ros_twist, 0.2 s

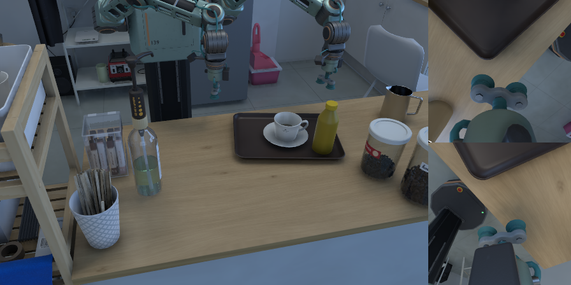R 540 108 973, 1 0 -100, 93 -35 0, 40. L 582 495 988, 0 0 -100, -94 -35 0, 40. Camera 1639 -138 1617, -78 17 -61, 21 98 0

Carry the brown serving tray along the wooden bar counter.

finished: true
